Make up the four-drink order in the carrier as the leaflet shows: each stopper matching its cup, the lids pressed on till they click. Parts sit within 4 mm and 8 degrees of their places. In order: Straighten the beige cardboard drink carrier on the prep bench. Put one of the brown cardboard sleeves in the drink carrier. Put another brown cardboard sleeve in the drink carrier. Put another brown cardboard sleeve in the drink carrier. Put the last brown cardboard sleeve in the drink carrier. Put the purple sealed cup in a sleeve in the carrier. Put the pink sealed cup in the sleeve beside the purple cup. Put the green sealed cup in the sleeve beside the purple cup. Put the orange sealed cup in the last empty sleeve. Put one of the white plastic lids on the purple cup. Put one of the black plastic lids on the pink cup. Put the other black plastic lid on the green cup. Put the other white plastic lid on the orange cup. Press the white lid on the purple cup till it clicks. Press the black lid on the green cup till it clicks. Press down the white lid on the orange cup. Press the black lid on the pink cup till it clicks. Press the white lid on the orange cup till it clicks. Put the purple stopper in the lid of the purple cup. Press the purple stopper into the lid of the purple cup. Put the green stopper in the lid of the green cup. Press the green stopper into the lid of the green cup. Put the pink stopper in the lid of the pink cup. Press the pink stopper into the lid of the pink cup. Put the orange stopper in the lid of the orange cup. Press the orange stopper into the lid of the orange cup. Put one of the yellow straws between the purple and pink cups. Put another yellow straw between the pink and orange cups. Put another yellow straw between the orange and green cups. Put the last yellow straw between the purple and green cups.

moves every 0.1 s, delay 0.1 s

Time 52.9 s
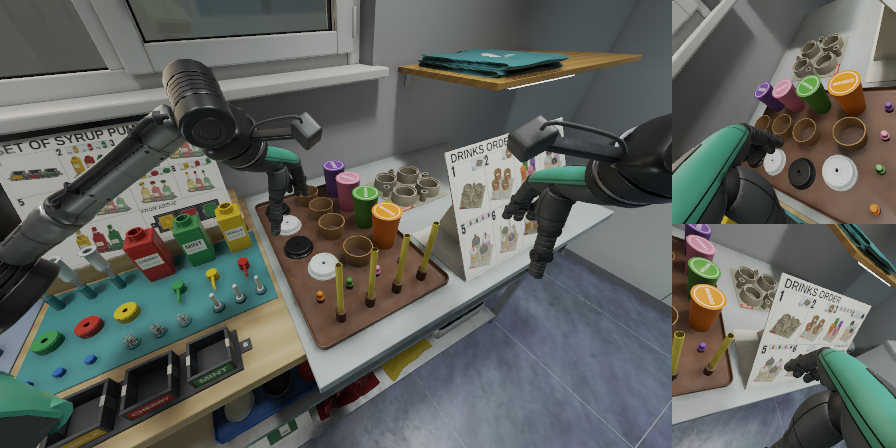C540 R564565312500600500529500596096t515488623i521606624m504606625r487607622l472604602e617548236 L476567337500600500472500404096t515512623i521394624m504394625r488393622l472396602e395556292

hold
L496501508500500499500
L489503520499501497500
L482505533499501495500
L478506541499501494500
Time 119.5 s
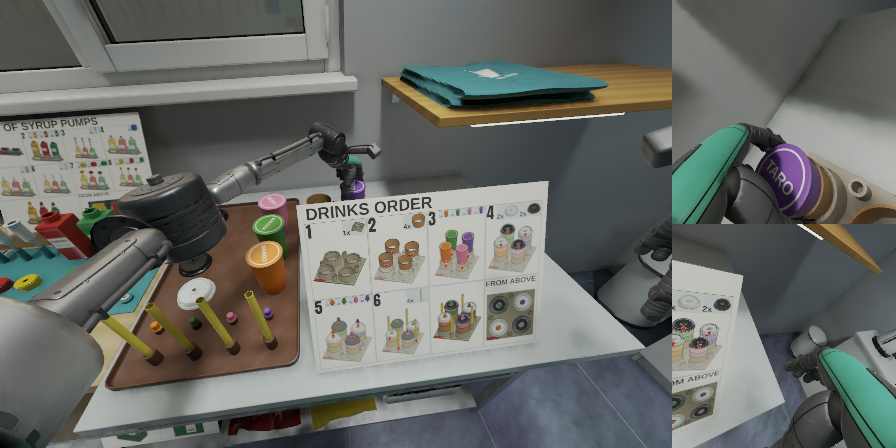C540 R591565294500600500569500572096t515488623i521606624m504606625r487607622l472604602e622542210 L507599402502600500460501408089t515505624i524400626m506401625r490459560l478460554e445549312

Lr500500502l500500502
L499492500
L497478499r500500502e495488502
L488468496r500500502l501500501e482485502
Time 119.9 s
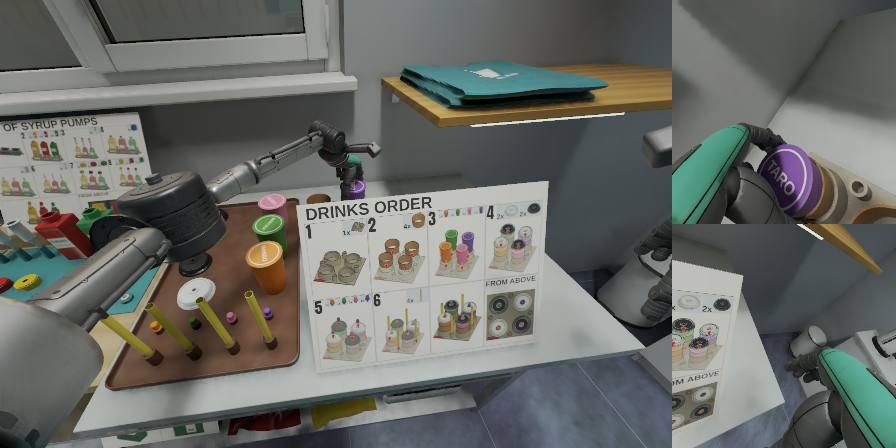C540 R591565294500600500569500572096t515488623i521606624m504606625r487607622l472604602e622542210 L507598402502600500460501408090t515506624i524401626m506400625r490459564l478460558e445549312

L474466492e466486499
L461473489
L453480487500501500500r500501501l500501501
L450489485500502501500
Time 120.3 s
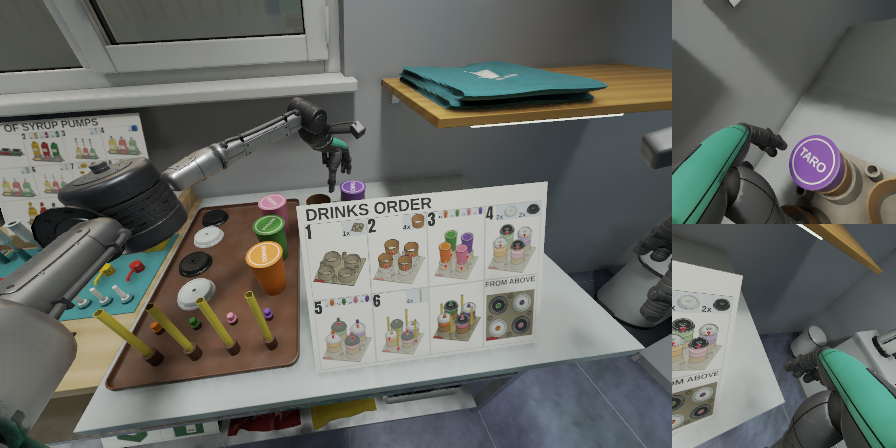C540 R591565294500600500569500572096t515488623i521606624m504606625r487607622l472604602e622542210 L496586399502600501460501408090t515506624i524401626m506400625r490459565l479460559e433544312

L450495485
L450499485499502501500
L450501485e458499480
L450503485500502500500
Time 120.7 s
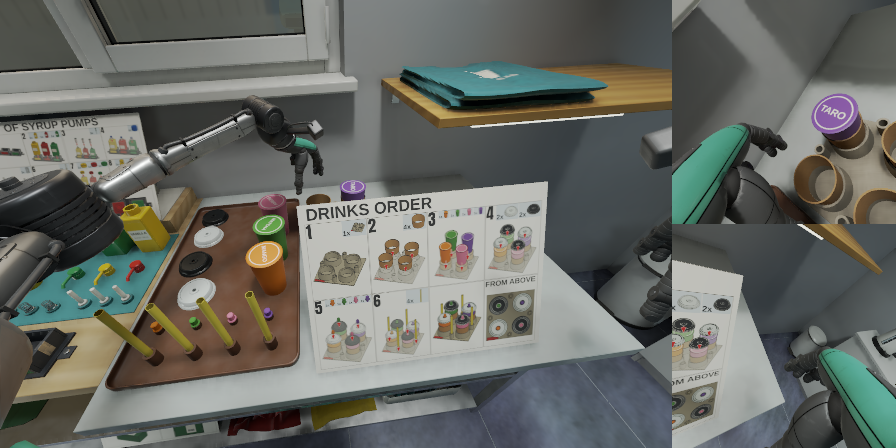C540 R591565294500600500569500572096t515488623i521606624m504606625r487607622l472604602e622542210 L475584393500600501458501409090t515506624i524401626m506400625r490460566l478461560e413545306

L450505485500502500500
L454508486
L463514489499501501500
L476515493
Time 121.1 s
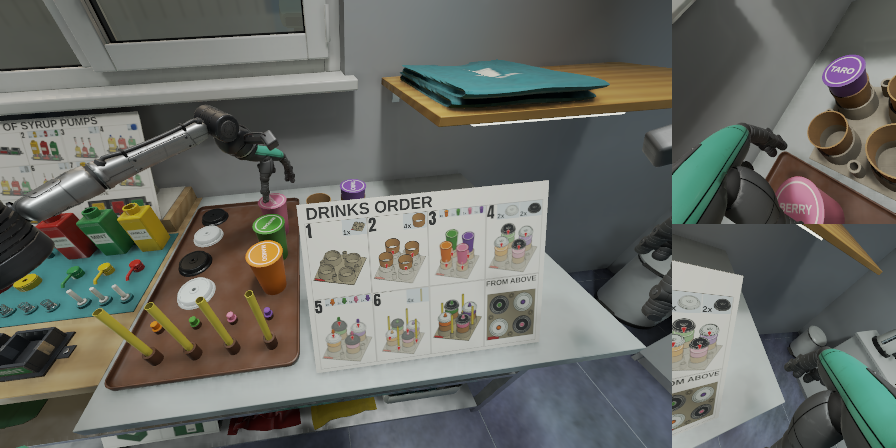C540 R591565294500600500569500572096t515488623i521606624m504606625r487607622l472604602e623542210 L456587387501600501456501410090t515506624i524401626m506400625r490460566l478461560e398544297

L490509497
hold
hold
L500499500
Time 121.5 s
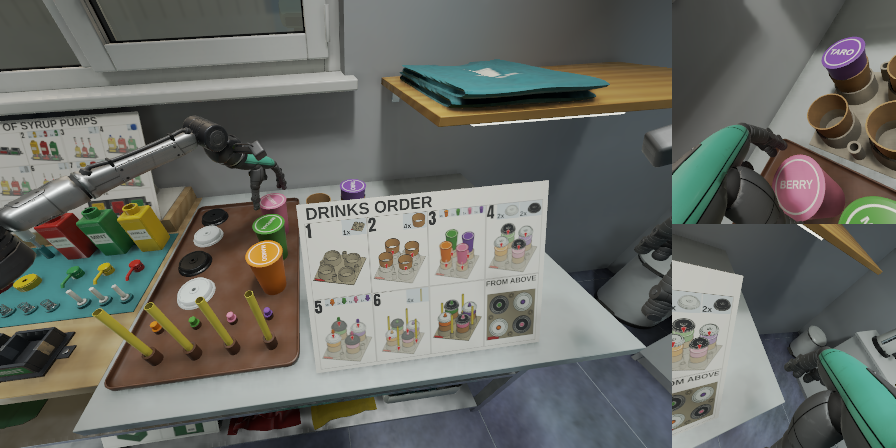C540 R591565293500600500569500572096t515488623i521606624m504606625r487607622l472604602e622542210 L452590386500600500456500410090t515506624i524401626m506400625r490460566l478461560e394545294

L500506500
L501518502
L501525502
L501523501
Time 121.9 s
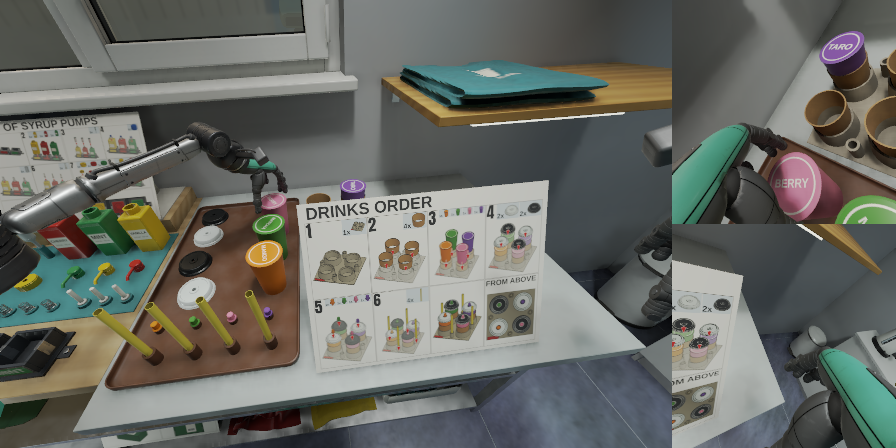C540 R591565294501600500569500572096t515488623i521606624m504606625r487607622l472604602e622542210 L452595386500600500456500410090t515506624i524401626m506400625r490460566l478461560e395546294

L500514500
L500506499
L500501500
hold
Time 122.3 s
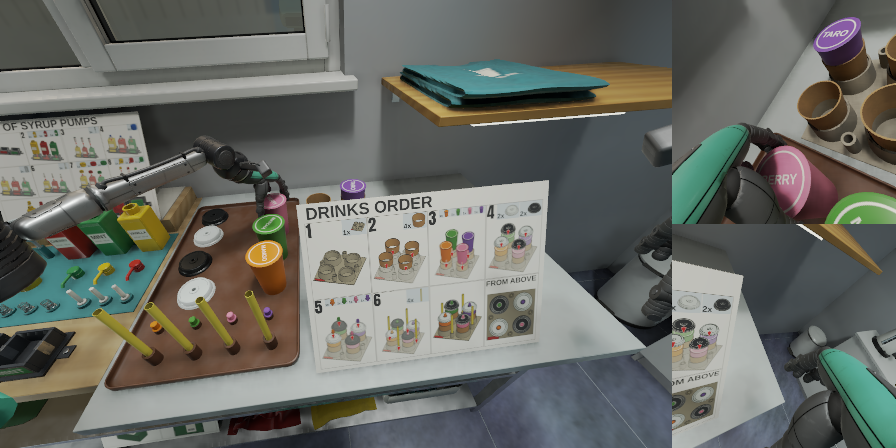C540 R591565294500600500569500572096t515488623i521606624m504606625r487607622l472604602e622542210 L452600386500600500455500410090t515506624i524401626m506400625r490460566l478461560e395548294

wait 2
Lt500498500i500502500m500503500
Lt500492500i500507500m500509500
Lt500489500i500511500m500512500
Lt500489500i500510500m501512500
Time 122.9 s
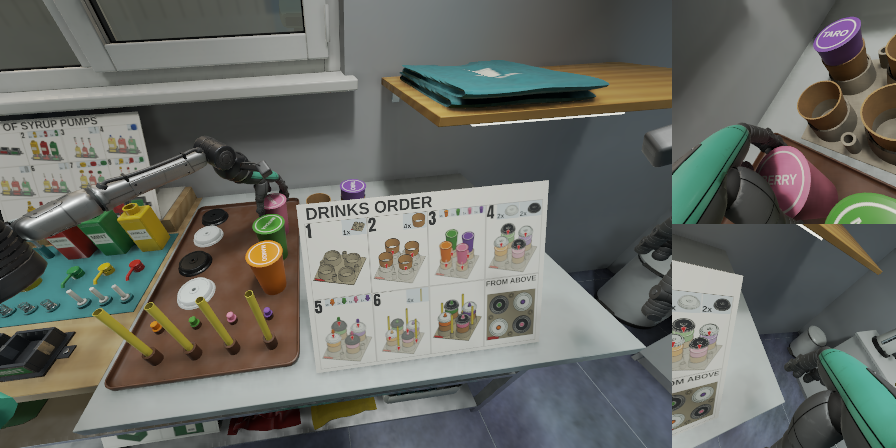C540 R591565294500600500569500572096t515488623i521606624m504606625r487607622l472604602e622542210 L452600386500600500455500410079t515501625i524406626m506406625r490460566l478461560e395548294

Lt500490500i500510500m501505500
Lt500502500i500504500m500505500
Lt500499500i500499500m500501500
Lt500493500i499501500m500504500r500500499l501500499
Lt501485500i499504500m500505500r500500497l501500497
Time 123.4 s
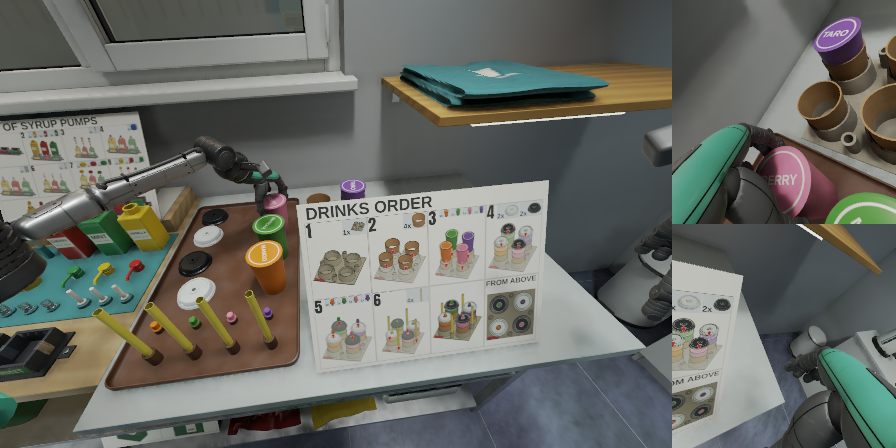C540 R591565294500600500569500572096t515488623i521606624m504606625r487607622l472604602e622542210 L452600386500600500455500410067t515496625i524414626m506414625r490460566l478461560e395548294

Lt501484500i499506500m500506499
L500497500i500507500m500508499r500500497l501500497
L502485499t500486499r500500497l501500497
L505471499r500500497e500489501
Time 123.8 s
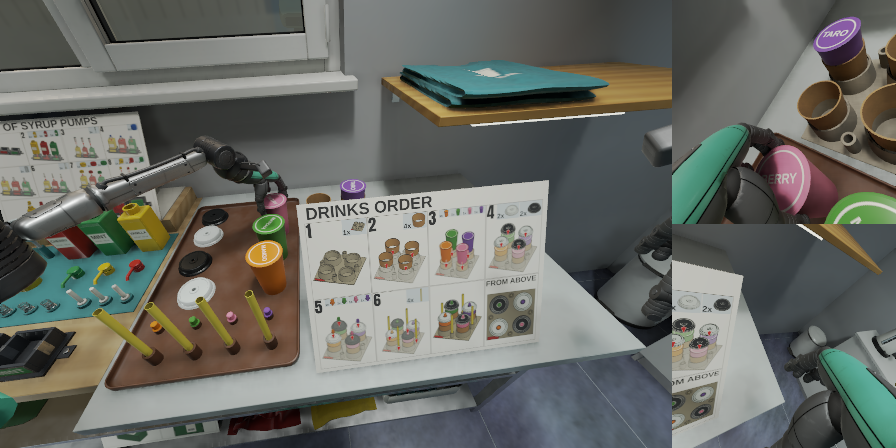C540 R591565293500600500569500572096t515488623i521606624m504606625r487607622l472604602e622542210 L452600386500600500455500410064t515493625i524414626m506414625r490460562l479461556e395548294

L514459497r500500497l500500498
L523455495500501500500r500500497l500500498
L529455495500503500500
L532457495500504500500
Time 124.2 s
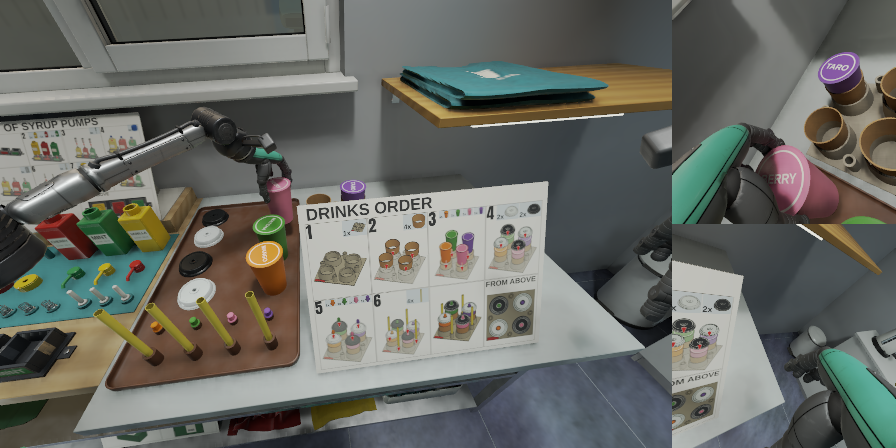C540 R591565294501600500569499572096t515488623i521606624m504606625r487607622l472604602e623542210 L459584385500600500455500411064t515493624i524414626m507414625r491460559l479461553e396544296

L537466494500505500500r499499499l500499499
L543475493500506500500
L547485492500507500500e523495515
L550493492500508499500r500499499l500499499e523494514
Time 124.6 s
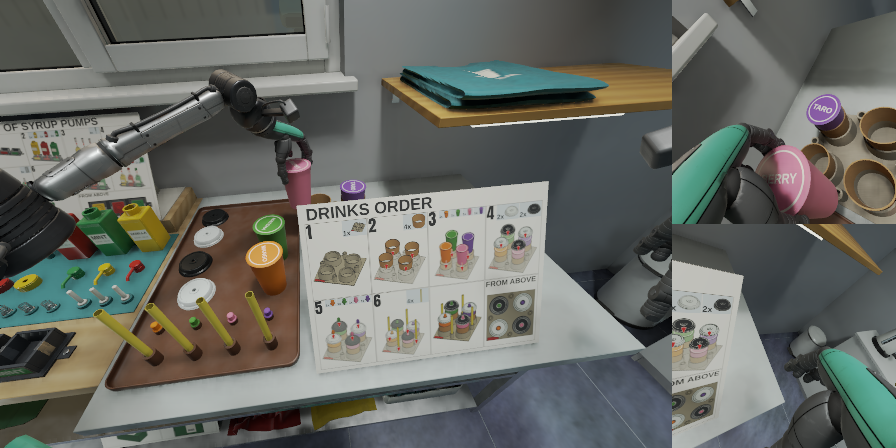C540 R591565294501600500569500572096t515488623i521606624m504606625r487607622l472604602e623542210 L474572383500600500448500414064t515493624i524414626m507414625r490460558l479460552e404541301

L551498491500508499500
L551499491500508500500
L551500492500507500500r500499499l500499499
L549502492500506500500
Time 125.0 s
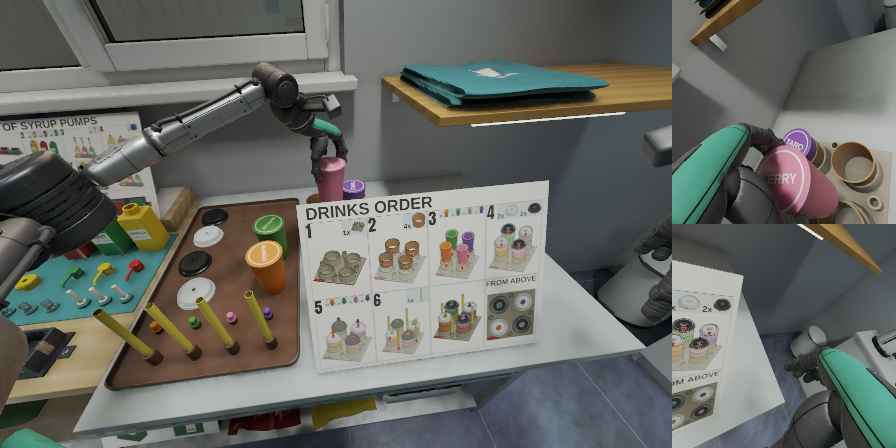C540 R591565293501600500569500572096t515488623i521606624m504606625r487607622l472604602e622542210 L495571379500600500439500421064t515493624i524414626m507414625r490459557l478459551e414539307

L542507492500504499500
L532510494t501486500r500498499
L517507497500501500500
L506501499
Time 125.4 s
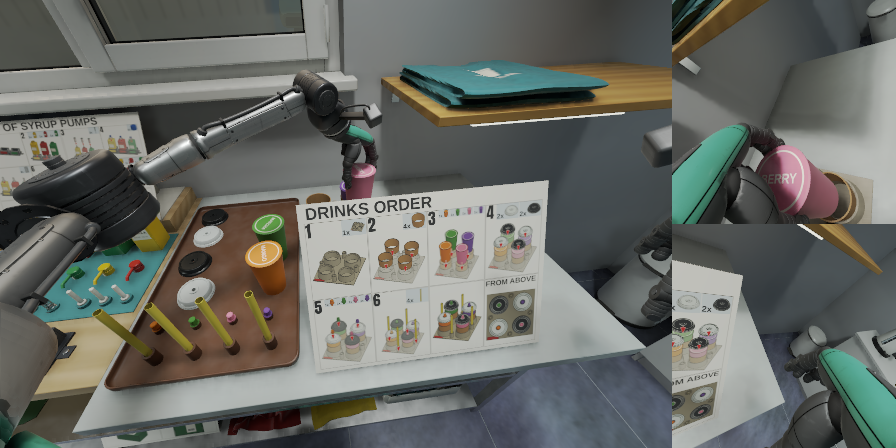C540 R591565294500600500569500572096t515488623i521606624m504606625r487607622l472604602e622542210 L511575376500600500435500424064t515493625i524414626m507414625r490457556l478458551e425541311

L499498500
hold
hold
hold
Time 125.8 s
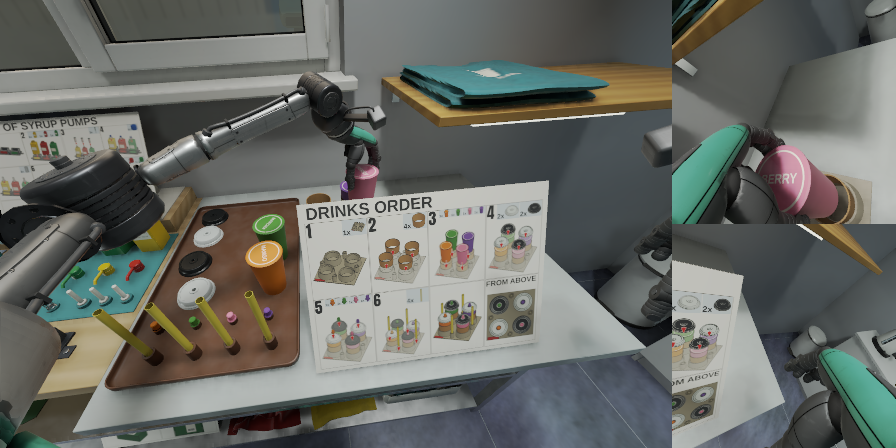C540 R591565294501600500569500572096t515488623i521606624m504606625r487607622l472604602e622542210 L511575376500600500435500424064t515493625i524414626m507415625r490457555l478458551e427541311

L500511498502500499500
L499524498e492508497
L499537498e493513497
L500540500501500500500e497514498
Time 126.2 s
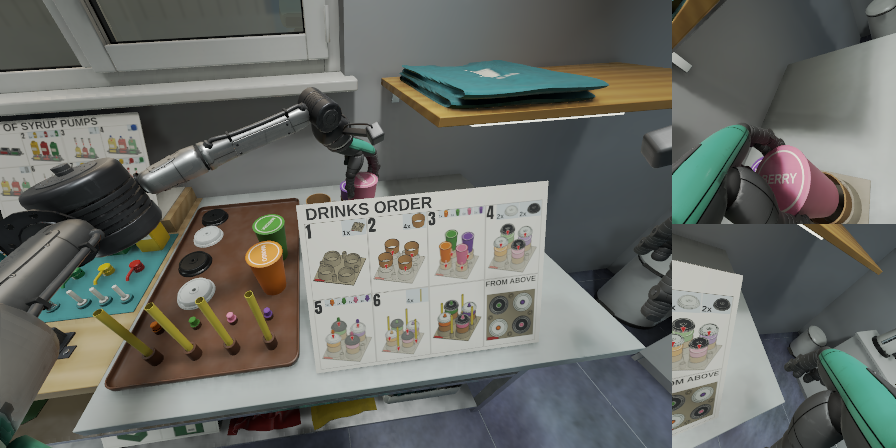C540 R591565294500600500569500572096t515488623i521606624m504606625r487607622l472604602e622542210 L511582376501600501435501424064t515493625i524414626m507415625r490457555l478458551e425543310

L500540499
L500530500
L500521499
L500515499
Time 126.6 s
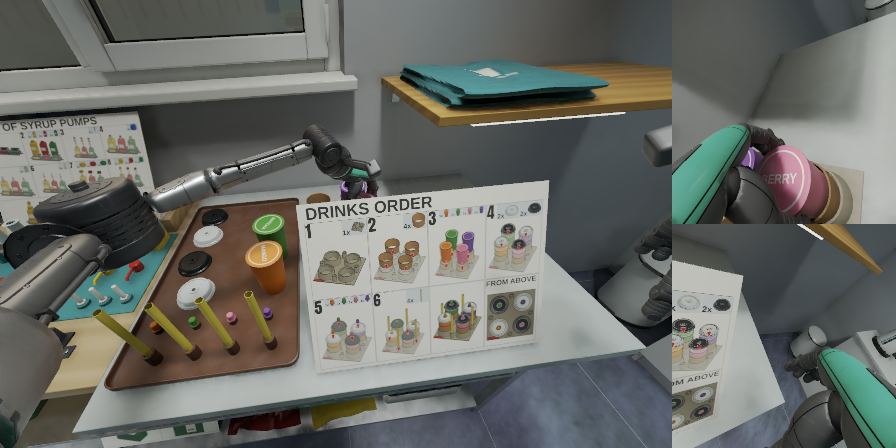C540 R591565293500600500569500572096t515488623i521606624m504606625r487607622l472604602e622542210 L511597376501600502434502424064t515493625i524414626m507415625r490457555l478458551e424549309

L500506500
hold
L500498500
hold
L500499499t500489500i499505500m500506499
Lt500496500i500502500m500502500
Lt500501500i500499500m500499500
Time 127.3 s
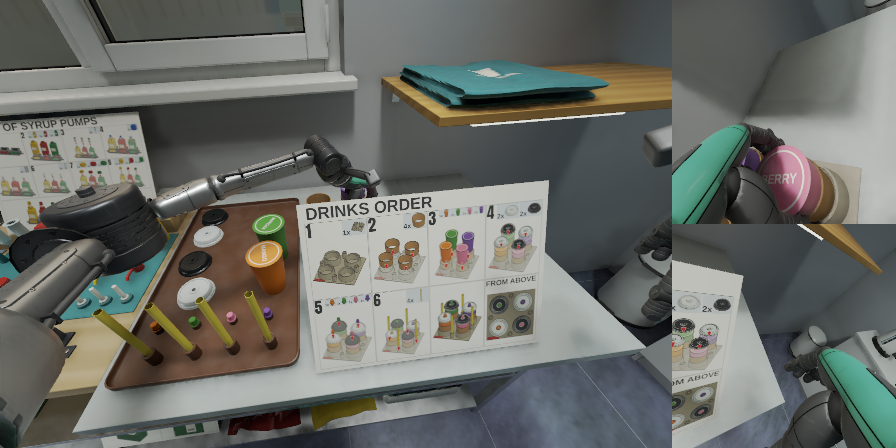C540 R591565294500600500569500572096t515488623i521606624m504606625r487607622l472604602e622542210 L511600376501600502434502424064t515493625i524414626m507414625r490457555l478458551e424551309

Lt500501500i500499500m500499500
Lt500502500i500498500m500498500
Lt500502500i500498500m500498500
Lt500506500i500494500m500493500r500501501l500501501
Lt500510500i500489500m500488500r500501502
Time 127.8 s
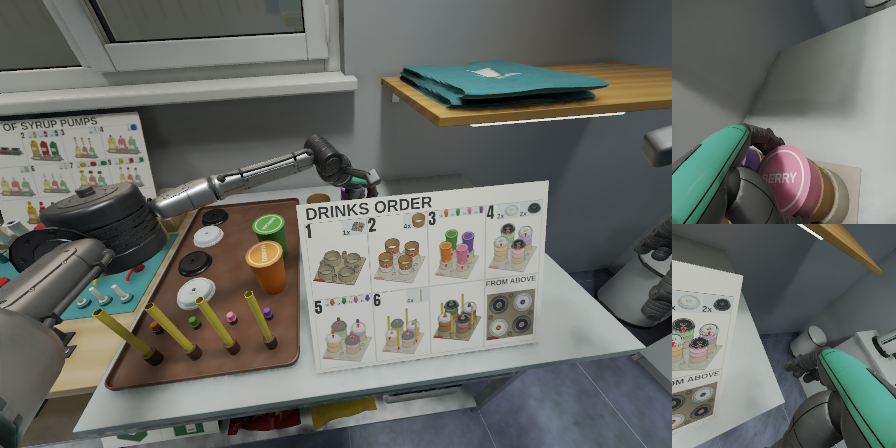C540 R591565294500600500569500572096t515488623i521606624m504606625r487607622l472604602e622542210 L511600376501600502434502424070t515496625i524411626m507411626r490457555l478458551e424551309

Li500491500m500490500r500502506l500501504
Lr500501504l501501504
L499498500m500499500r500502507l501501506
L497486499
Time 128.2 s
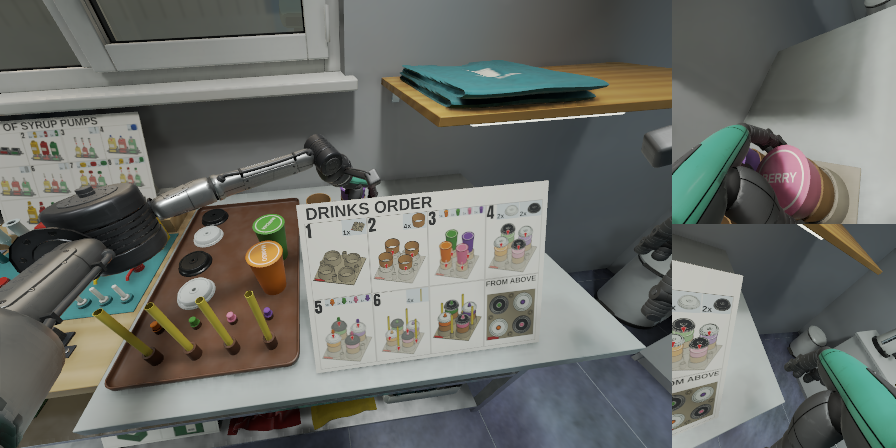C540 R591565294500600500569500572096t515488623i521606624m504606625r487607622l472604602e622542210 L511600376501600502434502424090t515506625i524401626m507400626r490459561l478460555e424551309

L493472498r500501504l500501504
L480467495500499500500l500500502
L466470491500497500500
L456477488500496500500e461488485
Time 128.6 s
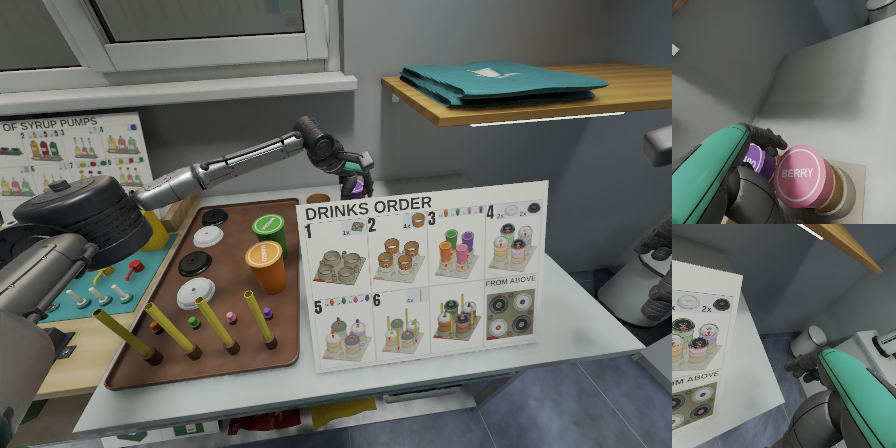C540 R591565294500600500569500572096t515488623i521606624m504606625r487607622l472604602e622542210 L506590375501600502435502424090t515506625i524401626m507400626r490460565l478461559e421548309

L452484487499495500500
L450492487499493500500r500500501
L449498487498492501500
L449501486498493501500
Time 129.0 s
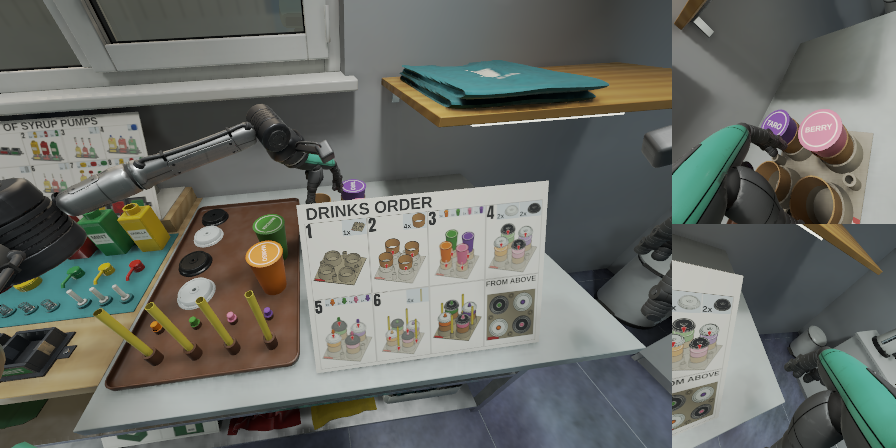C540 R591565294500600500569500572096t515488623i521606624m504606625r487607622l472604602e622542210 L486584370501600502442502419090t515506625i524401626m507400626r490460566l478461559e405544302

L449502486499493500500
L449505486499493500500
L451506487499494501500
L459511490
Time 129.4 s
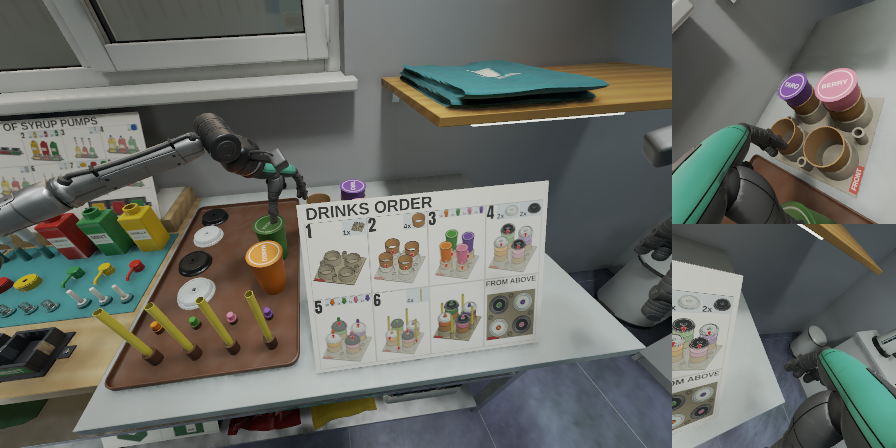C540 R591565294500600500569500572096t515488623i521606624m504606625r487607622l472604602e622542210 L465585364501600501451501413090t515506625i524401626m507400626r490460566l478461559e390544290

L469516492
L483513496500499500500
hold
L500500500
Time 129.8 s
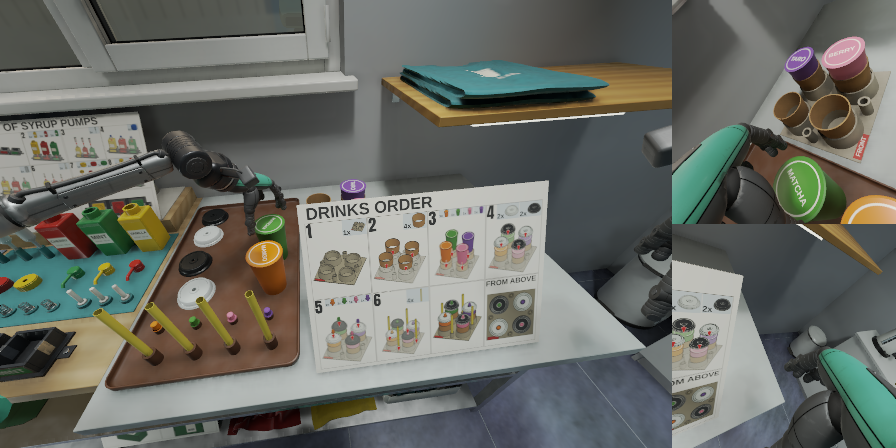C540 R591565294500600500569500572096t515488623i521606624m504606625r487607622l472604602e623542210 L455590362500600501453501412090t515506625i524401626m507400626r490460566l478461559e382543281

hold
L500501500
L500512500
L500524500
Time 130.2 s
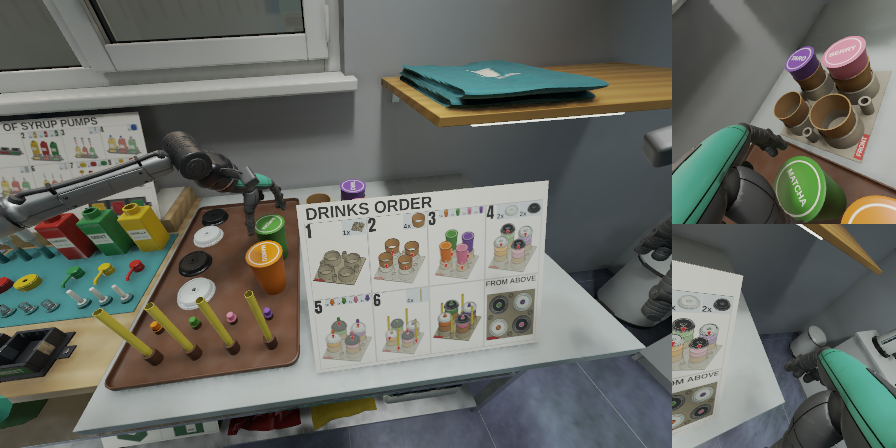C540 R591565294500600500569500572096t515488623i521606624m504606625r487607622l472604602e622542210 L454591362500600501453501412090t515506625i524401626m507400626r490460566l478461559e382543281

L501526500
L500519500
L500510500500500500500
hold
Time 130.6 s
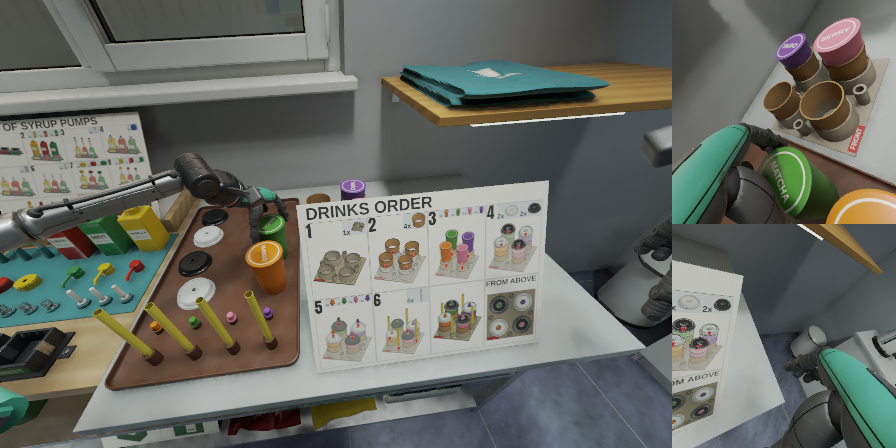C540 R591565294500600500569500572096t515488623i521606624m504606625r487607622l472604602e622542210 L455600362500600500453500412090t515506625i524401626m507400626r490460566l478461559e383545281

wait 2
Lt500496500i499504500m500504500
Lt500490500i499510500m500510500
Lt500490500i500510500m500511500
Lt500491499i500509499m500511499
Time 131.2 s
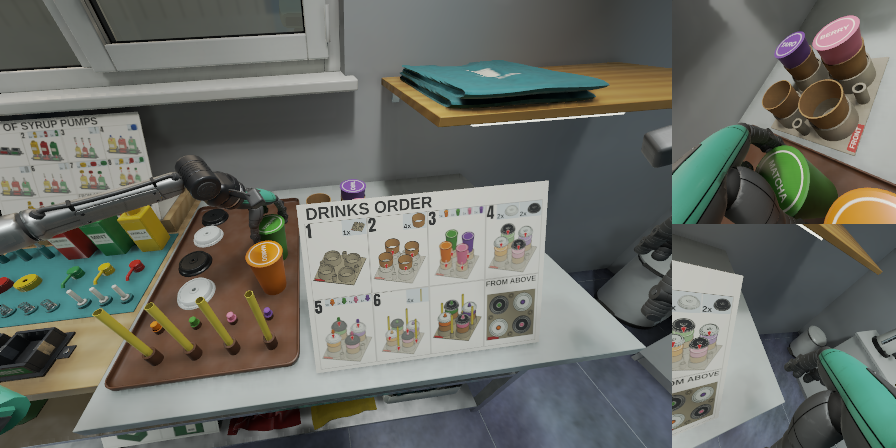C540 R591565294500600500569500572096t515488623i521606624m504606625r487607622l472604602e622542210 L455600362500600500453500412076t515499625i523408626m507407626r490460566l478461559e383545281

Lt500492499i500508499m500505499
Lt500502500i500504500m500505500
Lt500497500i500501500m500501500
Lt500490500i500502500m500504500r500499498l501500498
Lt500483500i499505500m500505499r500500497
Li499506500m500506499l501500497
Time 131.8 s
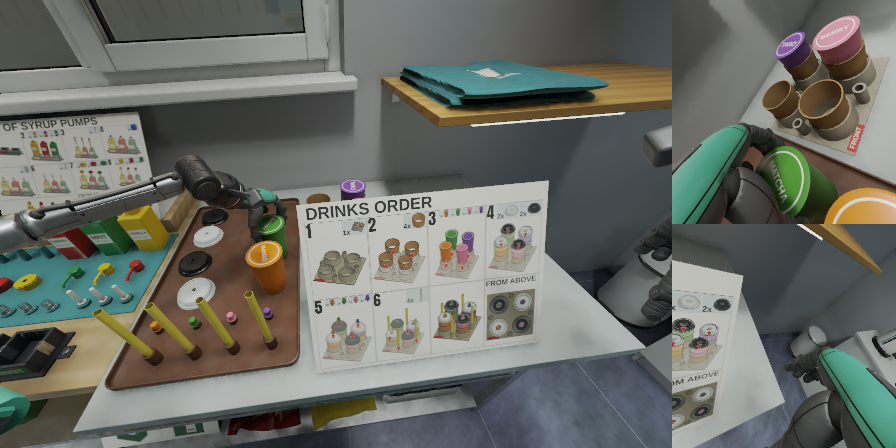C540 R591565294500600500569500572096t515488623i521606624m504606625r487607622l472604602e622542210 L455600362500600500453500412065t515495624i524414625m507414625r490460566l479461559e383545281

L501491502t500484499i499508500m500508499r500500497
L503477505r500500497l500500498e502493504
L508462511t501485499l500500498
L514453517r500500497l500500498
